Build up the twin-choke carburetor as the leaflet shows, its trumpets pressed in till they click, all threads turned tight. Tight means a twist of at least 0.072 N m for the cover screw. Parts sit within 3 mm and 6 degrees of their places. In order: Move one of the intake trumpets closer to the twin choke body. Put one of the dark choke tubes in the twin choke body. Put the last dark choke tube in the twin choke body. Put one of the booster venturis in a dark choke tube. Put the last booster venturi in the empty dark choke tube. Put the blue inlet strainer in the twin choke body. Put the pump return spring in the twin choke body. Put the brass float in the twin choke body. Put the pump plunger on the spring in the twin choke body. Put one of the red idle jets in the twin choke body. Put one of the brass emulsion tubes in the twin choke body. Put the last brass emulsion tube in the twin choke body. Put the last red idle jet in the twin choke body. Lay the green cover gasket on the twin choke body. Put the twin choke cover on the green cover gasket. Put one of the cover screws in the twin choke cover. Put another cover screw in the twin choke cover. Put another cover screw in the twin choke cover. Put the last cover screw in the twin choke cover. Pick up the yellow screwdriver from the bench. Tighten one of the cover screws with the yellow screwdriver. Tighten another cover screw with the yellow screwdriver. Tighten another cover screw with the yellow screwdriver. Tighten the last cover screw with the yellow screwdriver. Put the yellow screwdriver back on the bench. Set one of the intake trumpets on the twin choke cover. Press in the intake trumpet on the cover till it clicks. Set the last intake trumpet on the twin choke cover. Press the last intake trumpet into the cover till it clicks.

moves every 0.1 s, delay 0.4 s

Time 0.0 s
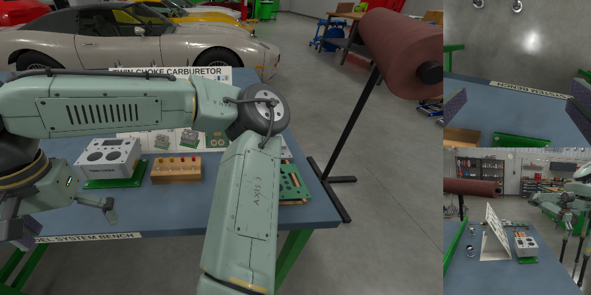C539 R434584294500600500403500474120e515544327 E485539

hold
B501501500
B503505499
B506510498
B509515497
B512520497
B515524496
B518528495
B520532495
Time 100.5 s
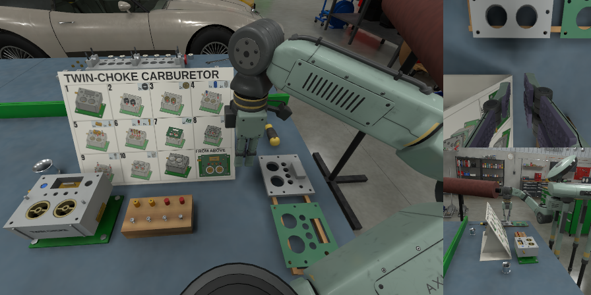C545 R518586333499600499507499400018e585549275 E513545

R493511553e482502541
R488510549e480502539
R488508543e481503534
R489506534e483503528
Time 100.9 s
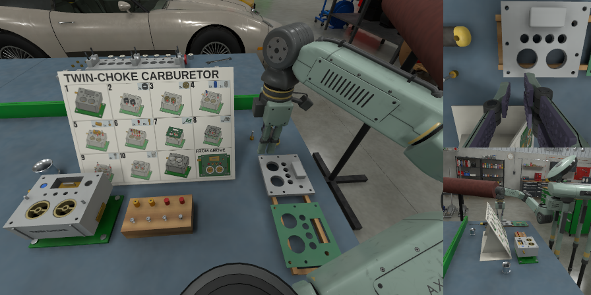C545 R530590350499600499507499400018e583551283 E513545

R491505526e487503520
R493504519e489502516
R496502512e494501508
R498500505
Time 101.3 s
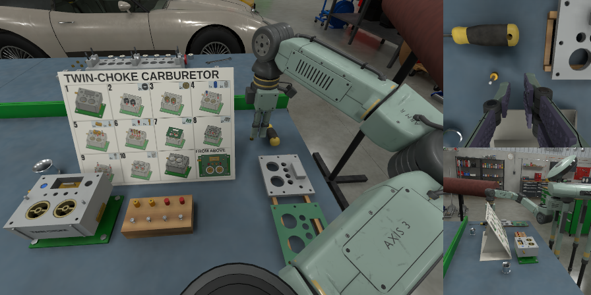C545 R527594368500600499507499400018e576551295 E513545

hold
hold
R500504500
R501508499
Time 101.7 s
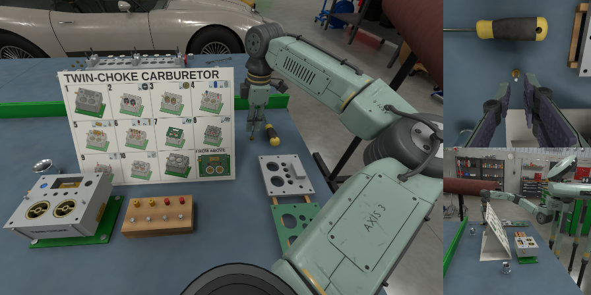C545 R524596376500600500507500400018e572552302 E513545

R501512499
R500513500
R499512501
R500508500
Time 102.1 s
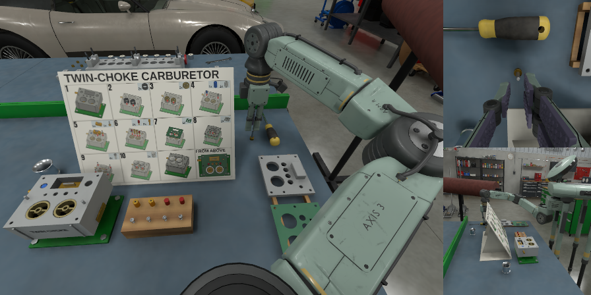C545 R524597376500600500507500400018e572553302 E513545

R500504500
hold
hold
R500500500500500500482
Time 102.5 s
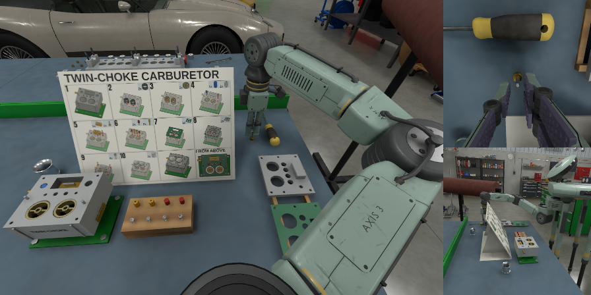C545 R524602376500600500507500400018e573556302 E513545

hold
hold
hold
hold
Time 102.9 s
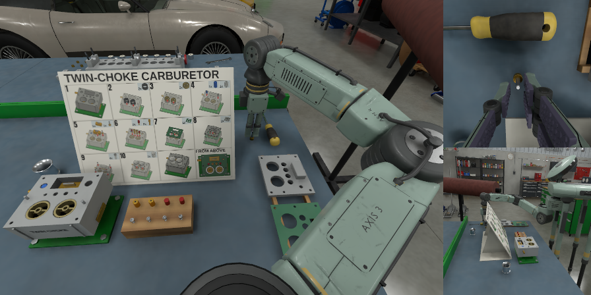C545 R524602376500600500507500400017e573556302 E513545

hold
hold
hold
hold
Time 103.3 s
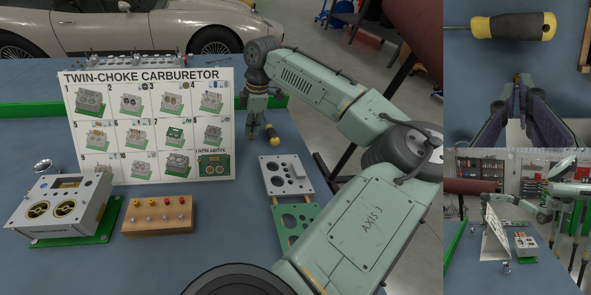C545 R524602376500600500507500400005e573556302 E513545

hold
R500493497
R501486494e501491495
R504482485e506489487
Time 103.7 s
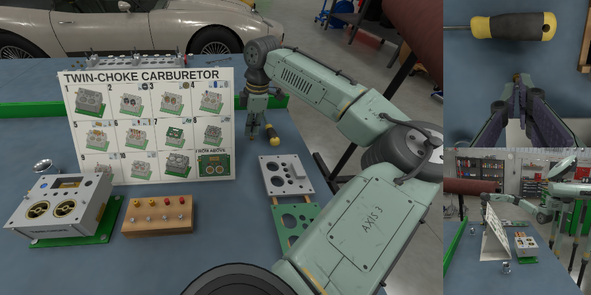C545 R524602376500600500507500400005e573556302 E513545

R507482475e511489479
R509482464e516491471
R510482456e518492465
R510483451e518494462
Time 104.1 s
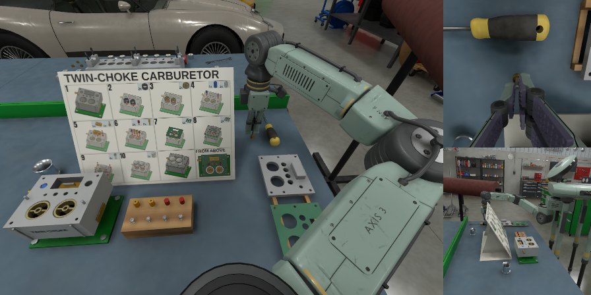C545 R525598374500600500507500400005e573554301 E513545

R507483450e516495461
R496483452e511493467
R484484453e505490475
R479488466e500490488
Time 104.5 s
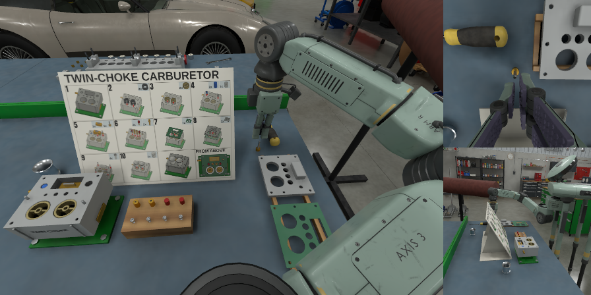C545 R529591358500600501507501400004e580550289 E513545

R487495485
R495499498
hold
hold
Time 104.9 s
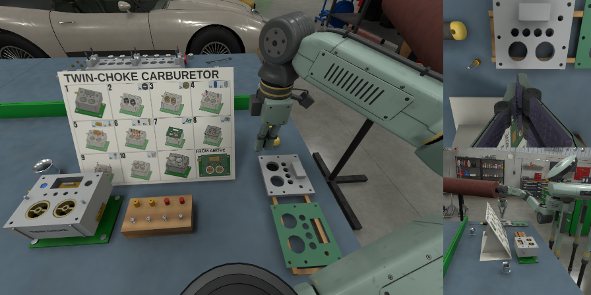C545 R526584338500600501507501400000e585547274 E513545

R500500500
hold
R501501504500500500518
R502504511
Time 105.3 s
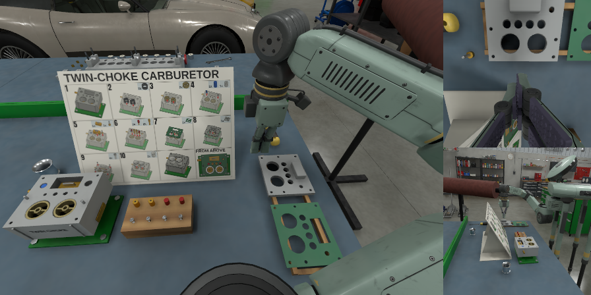C545 R523583336500600500507500400000e584545274 E513545

R504507520
R505510529
R506512535e493504521
R507514537e492503521
R507514534
